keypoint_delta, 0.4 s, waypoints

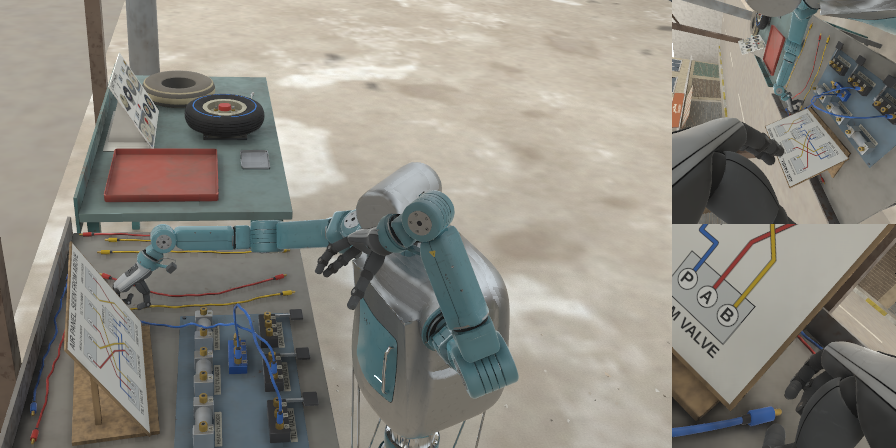R -474 1291 1738, 5 99 -13, -92 0 -39, 18, tips 17 24 106, 17 70 108, 7 43 74. L 55 761 1133, -52 81 -28, 39 -6 -92, 96, tips 15 12 123, 21 -106 124, 4 -106 125. Base. Camera 2153, 3 49 87, 100 -7 0

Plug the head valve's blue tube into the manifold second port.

R505523488499499506512499500t500500500i500500500m500500500 L500500500 B500500500
